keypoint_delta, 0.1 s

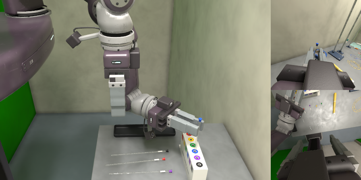R -37 295 479, 0 100 0, 4 0 -100, 94. L 157 403 510, 78 0 -62, -62 -1 -78, 19. Camera 557, 0 50 87, 100 0 0

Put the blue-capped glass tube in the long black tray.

R500500500500500500500500500 L500500500503500503497500496
